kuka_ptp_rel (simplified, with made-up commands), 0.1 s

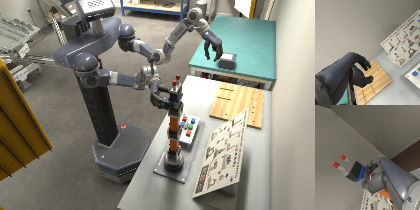R joints -42 67 50 103 -80 -42 97, 592 -343 448, 97 -24 -1, -24 -97 0, 33, tips 16 28 124, 24 77 126, 6 73 126, -10 43 56, -22 42 51. L joints -19 92 23 55 -19 -101 -12, 662 99 407, 9 -8 -99, -97 21 -11, 23, tips 15 -28 125, 24 -66 126, 7 -66 126, -10 -40 66, -21 -39 59. Torso joints 503. Base. Camera 776 -922 972, -30 68 -67, 93 37 -3

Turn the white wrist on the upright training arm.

R: PTP_REL {A1 -0.04, A2 0.10, A3 0.05, A4 -0.15, A5 -0.59, A6 -0.03, A7 0.41}
R: GRIP(17.5)
R: SET_thumb({thumb_x 0.0, thumb_y 2.0, thumb_z -1.0})
R: SET_index({index_x -0.1, index_y -1.4, index_z -0.5})
R: SET_middle({middle_x -0.1, middle_y -1.0, middle_z -0.5})
L: GRIP(23.6)
